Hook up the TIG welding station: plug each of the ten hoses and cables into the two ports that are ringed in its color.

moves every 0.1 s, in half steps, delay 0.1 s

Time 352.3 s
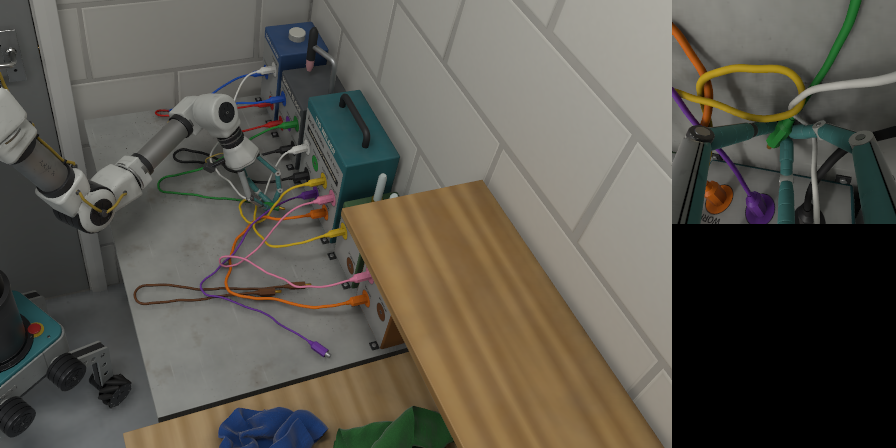C549 R502842557548587488522501598012t500484701i506508699m491508700e408790498

R503500490i503494501m503494500
R504490487500498500500i505492500m505493499
R506478481500488500500i507489500m507490499
R506468481500478500500i508484499m507485497
R502470486500480500500i506481498m506481496
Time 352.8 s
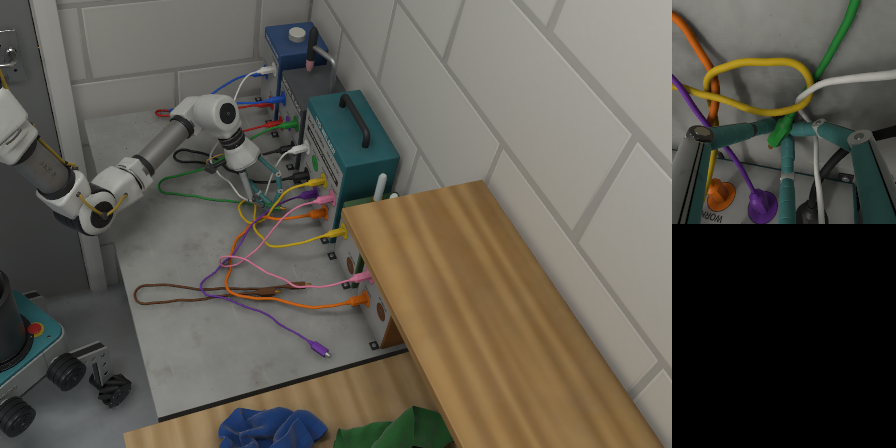C549 R503840555548587490519501598013t500484702i509507701m494509701e408791496

Ri502480496m502477493
R499488498
hold
hold
hold
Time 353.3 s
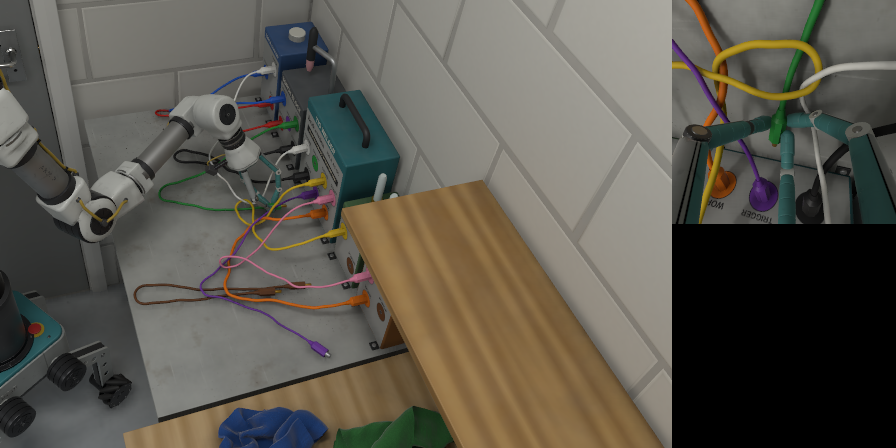C549 R503838554549587493512501599014t500480703i515500701m500505698e409791492

R499490498499492498500t500510497i493505499m495498502
R500482494498484499500m498496502
R498478491500478500500t500509497
R498476493500476500500t500514496i489494496m505492497
Rt500526490i474484488m521483488
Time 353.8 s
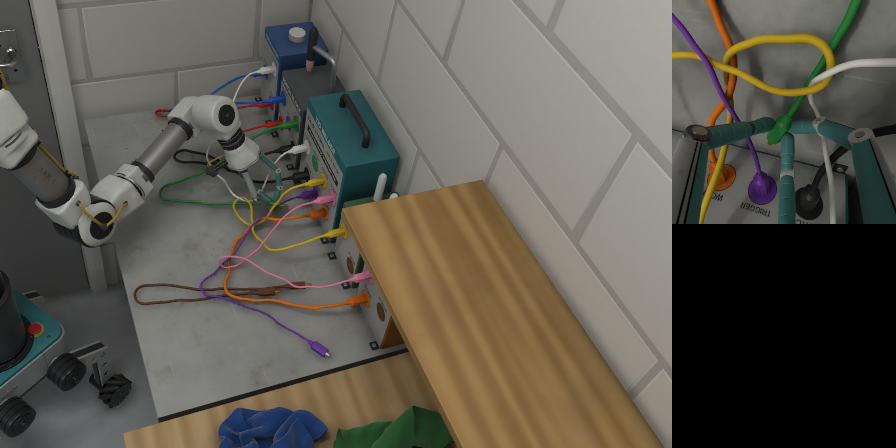C549 R503836554549587497504502600013t500482702i511507701m496507700e409791490

Rt500537483i462476477m534476477
R498494499500496500500t500540482i461474475m537473475
Rt500538483i461474475m535473475
hold
hold
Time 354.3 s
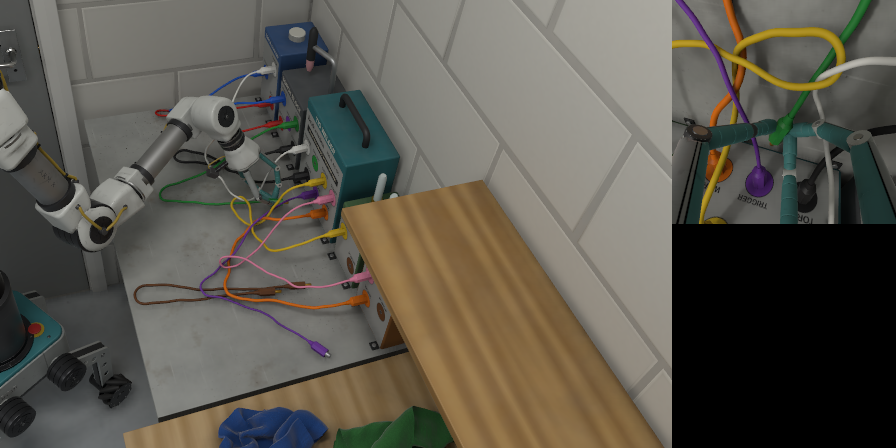C549 R503834554549587500498502600009t500486700i507508700m500508699e410791486

R496476499500498500500
R498452499
R501420502501496498500
R507400506501492498500
R517400512501482498500
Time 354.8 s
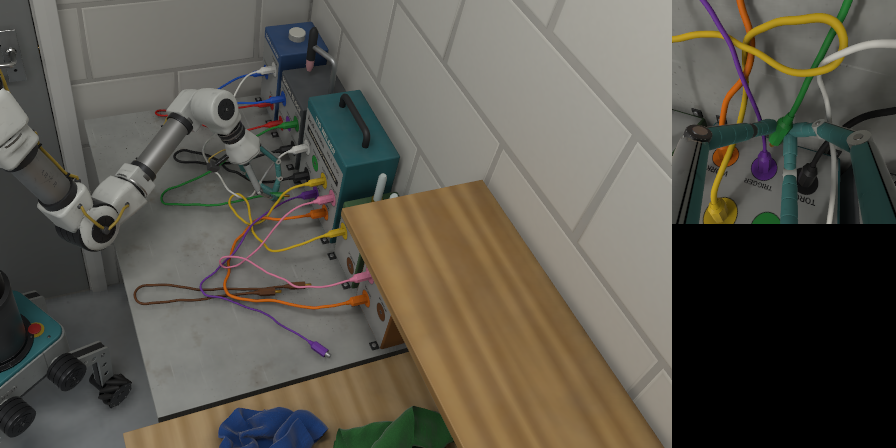C549 R504827554550587501496501600009t500486700i507508700m500508698e411791487

R528414519502472499500
R537432524502464499500
R542446527502462499500
R540460527502468499500
R535472521502478499500
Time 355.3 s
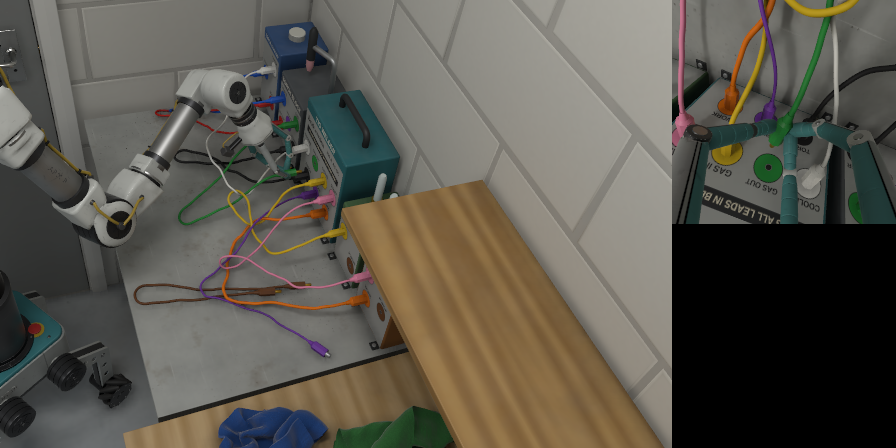C549 R510812559549586512476500597009t500486700i507508700m500508698e420786487

R525484514
R512490508501494498500
hold
hold
hold
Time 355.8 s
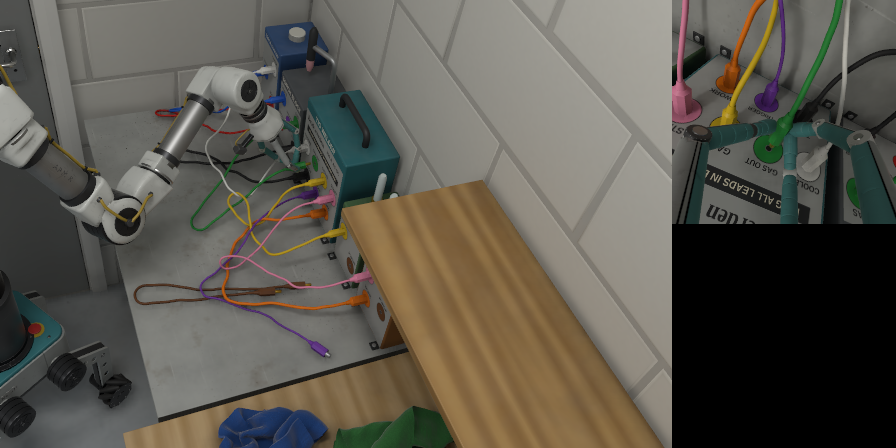C549 R515810561549586516469500595009t500486700i507508700m500508698e424784487

hold
R502496501499502504500
R507496504498504508500
R511496505497504510500
R512498508
R511498505496502505500
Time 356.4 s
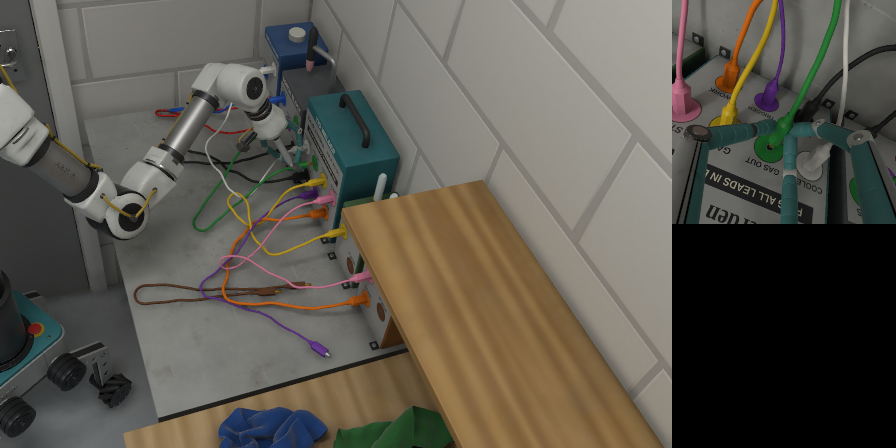C549 R516810562546588514471500596009t500486700i507508700m500508698e426782489

R513496506
R513496506
R511496505
hold
hold
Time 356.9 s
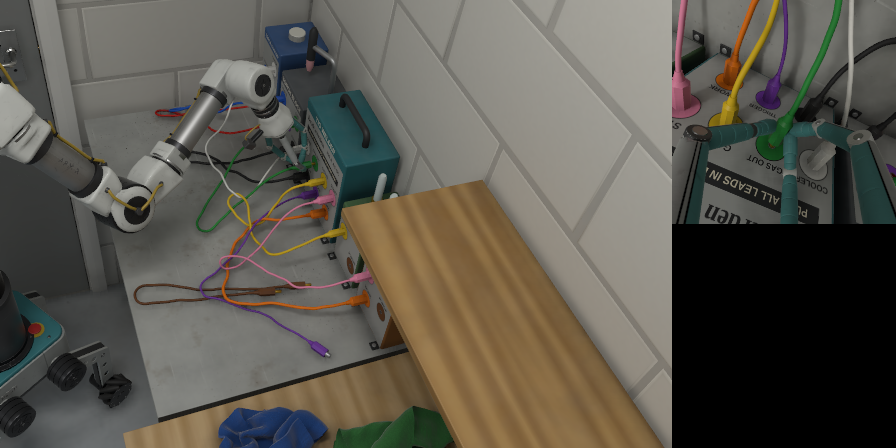C549 R518810563544589513471501596009t500486700i507508700m501508698e428780492

R504496501
hold
hold
R507496504502500494500t500547475i448467462m544466464
R513496506503500490500t500550473i446466458m547464461
R516494509503500489500i445465457m547464460
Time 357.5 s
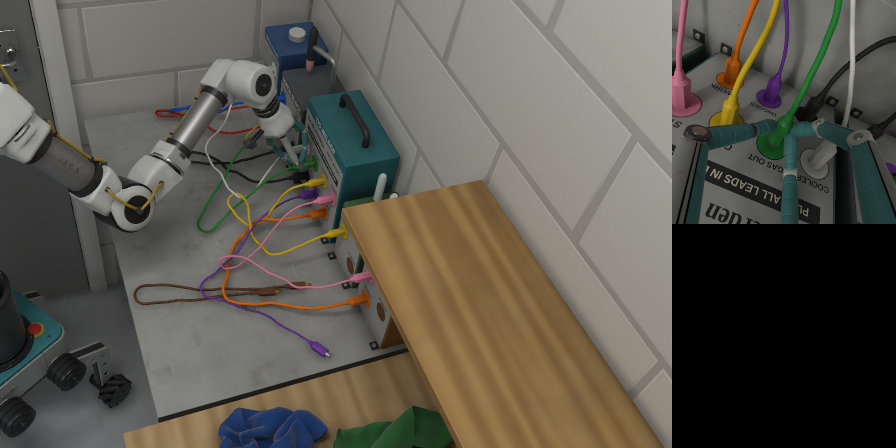C549 R519810563545588513472501596009t500486699i508508700m502508698e429780492

R519494512503498489500i445466457
R519494512
R521492515i441471457m542467463
hold
R517494512503498497500i440469457
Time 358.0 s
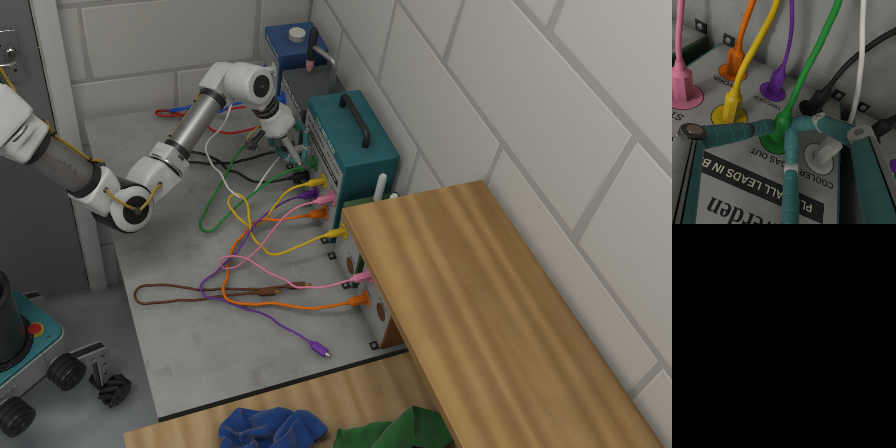C549 R521810564549586513472501596014t500485698i514504700m509505695e429780492

hold
R514496510503498497500
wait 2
R507498506
R503498505
R499500504
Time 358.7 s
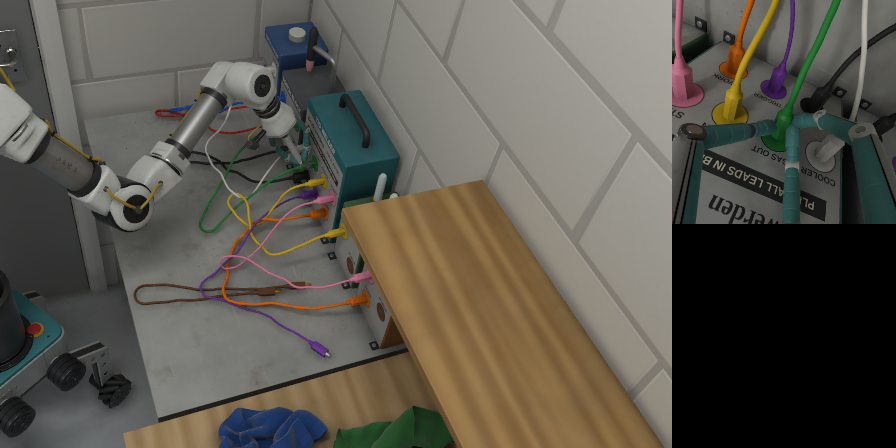C549 R522809564550586514472501596016t500485697i516503700m512504694e429780492

R497500503
hold
hold
R499498504
hold
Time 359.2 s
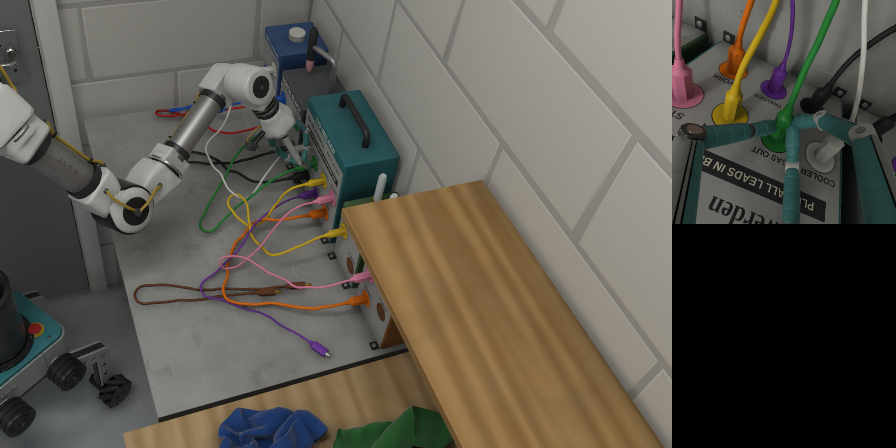C549 R522809564550585514472501596016t500486697i516503700m511505695e428780491

hold
Rt500495499i497503500m481500505
Rt500484500
Rt500486498i497502499
Rt500483499m486498503
Rt500491501m484498503
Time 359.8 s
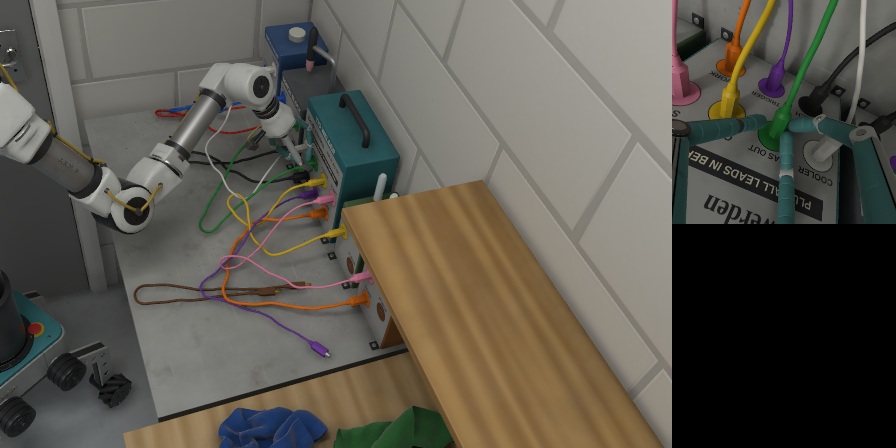C549 R521810565550585515471500596019t500471696i512506700m497505698e428780491

Rt500497502m481498503
Rt500503501m479497503
Rm479497503
Rm479497503
Rm481497503
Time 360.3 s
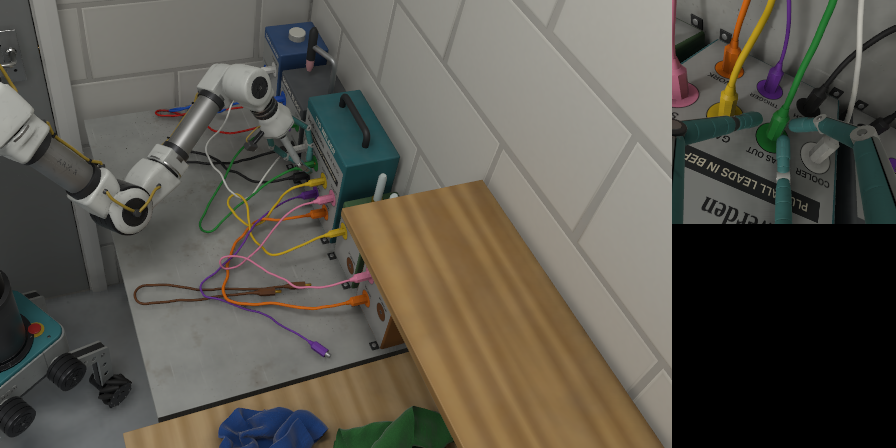C549 R521810565550585515470500596024t500467697i512506700m491504700e428781491

Rm483498503
Rm485499503
Rm487499503
Rm489499503
R503496497m491499502
R489498495501498496500m492499501
R473502494504494493500m493499500
R460504488505490489500m495499498
R453504484505488489500m504499496
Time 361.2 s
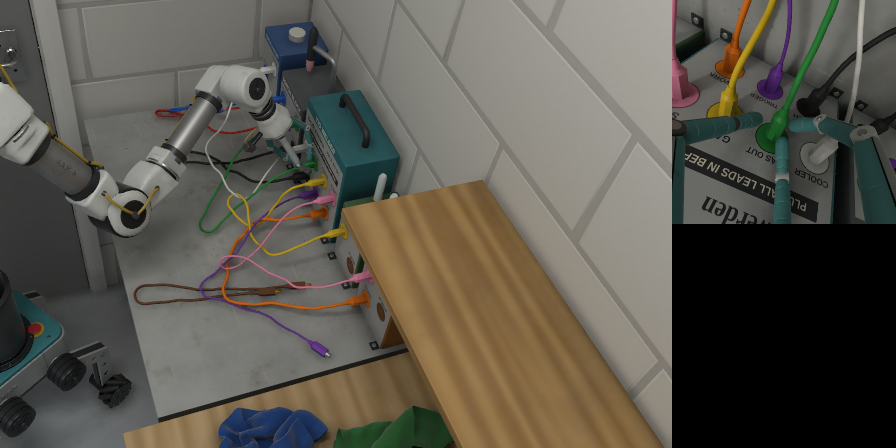C549 R520810565551584516469500595028t500467697i512506700m486504701e427782488

R462502487t500500501m507500498
R475500493502494494500t500498501m506501500
Rt500498501
Rt500498501
hold
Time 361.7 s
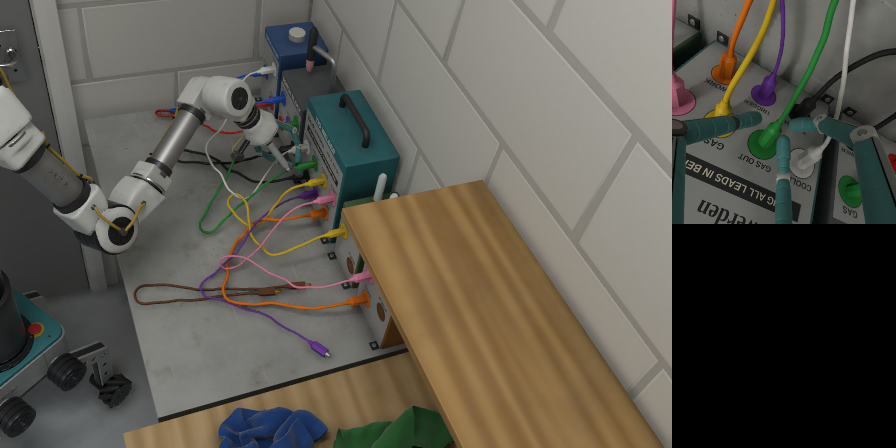C549 R514811563555581521464500593025t500466698i512506700m492504699e422785481

Rt500499501
Rt500502501i497500500
R497498497t500504501i495498500
R495502494t500505500
R494504492t500506500
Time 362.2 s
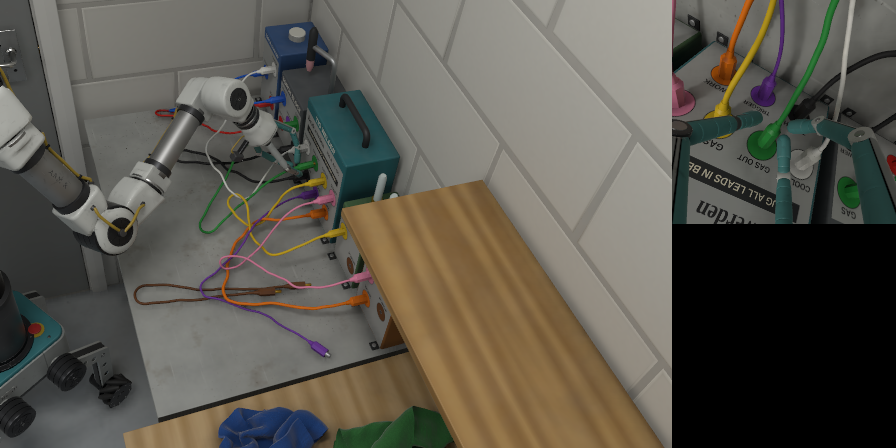C549 R514811563555581521464500593021t500468700i509505700m492504699e421786481

R494504492t500506500i499500500
Rt500506500
Rt500506500m499500501
Rt500506500
Rt500506500m499500500
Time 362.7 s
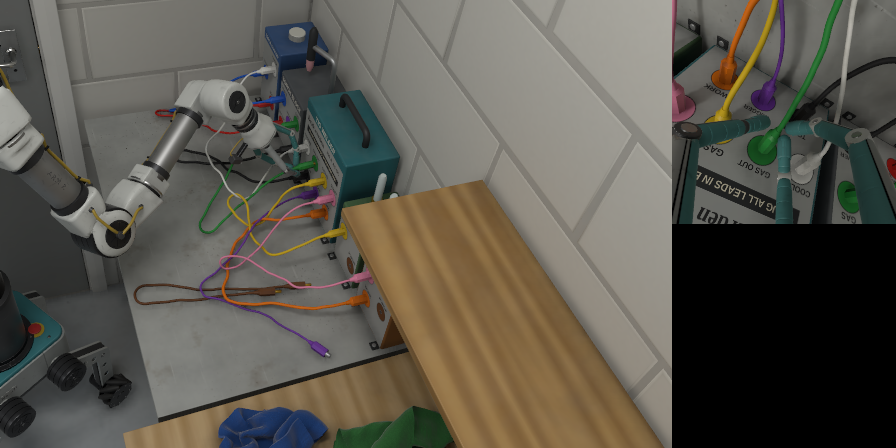C549 R513812562555581521464500593014t500477700i507504700m492505700e421786480

Rt500506500
Rt500506500
Rt500506500
Rt500504499i496498499m503497499
Rt500509496i488493495m511492495
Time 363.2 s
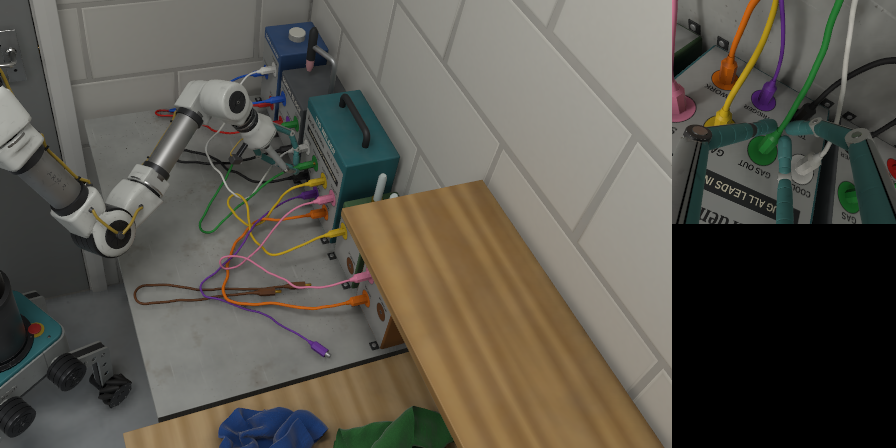C549 R513812562555581521464500593009t500485700i507504700m492506699e421786480

Rt500516493i480488491m520487491
Rt500518493i479488489m520487490
Ri479488490
Rt500518494m519487491
Rt500518493i478488489m519487490
R498492501m520487490
R498488501t500519493i477487489
R501486502i476487488m521486489
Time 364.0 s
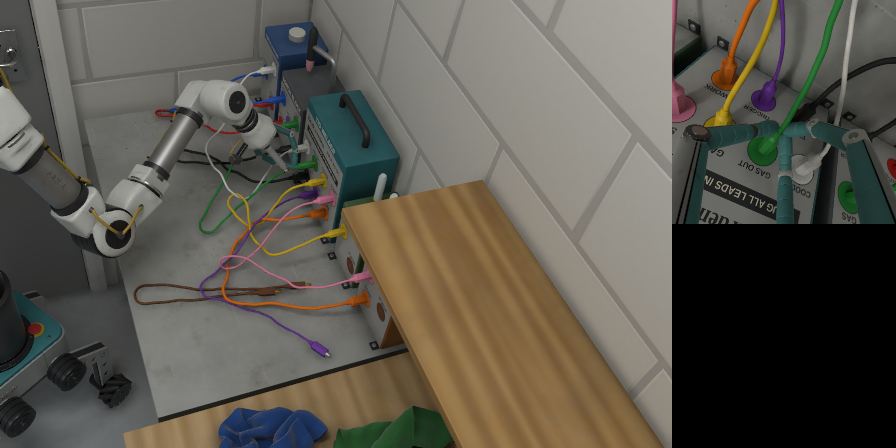C549 R514812562555581521464500593002t500487699i504502698m497504698e421786480

R506488502t500520493
R506490502t500521492i474486487m523485488
Rt500523491i473485485m525484486
hold
hold
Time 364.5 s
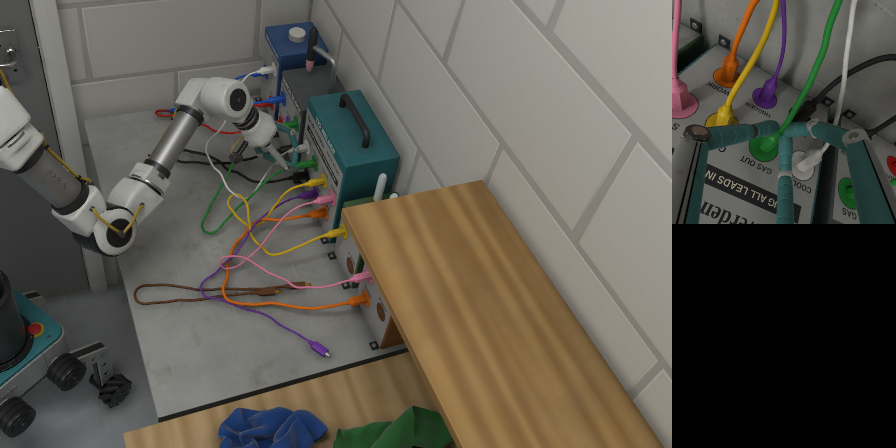C549 R514811562555581521464500593002t500488699i504502698m497504698e422786480

R508498502
R511500503t500522491
R515500505
R519498506
R520496508
R520496508m523483487
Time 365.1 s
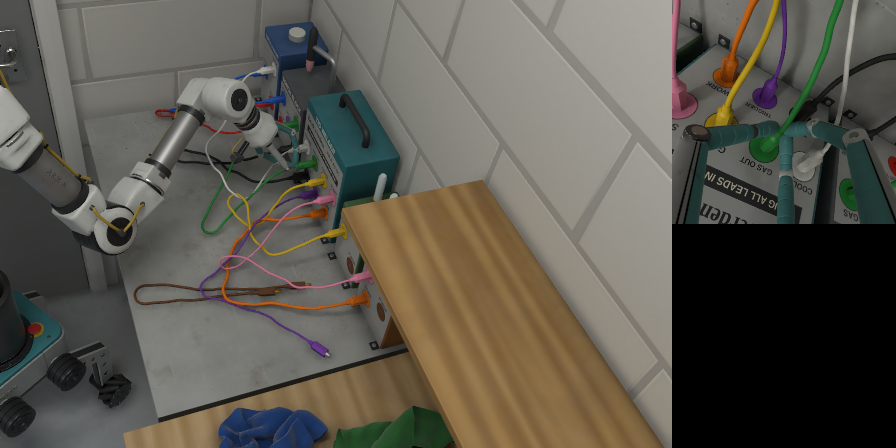C549 R514811562554581521464500593002t500488698i505502698m498504697e422785481

R520496508
R520496508i470485485
hold
Rm515483490
hold
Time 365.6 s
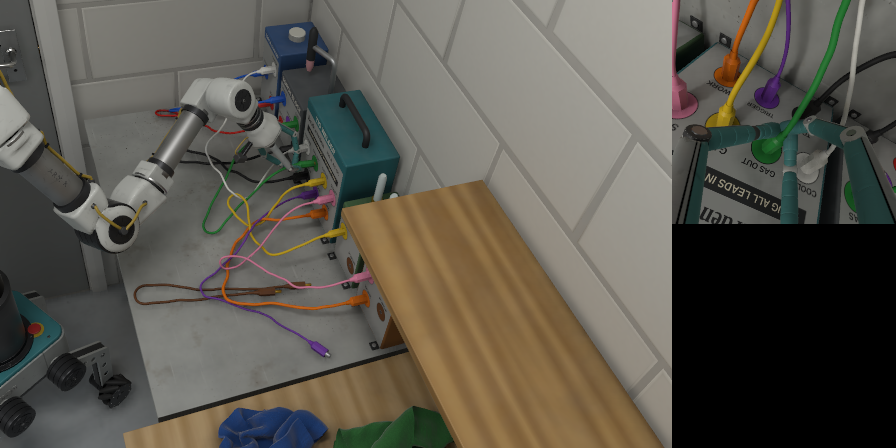C549 R516812562554581520464500593002t500491696i505497697m506505695e423785482

hold
R507492506i472490486
R503492505
R499492504
R498494501
hold
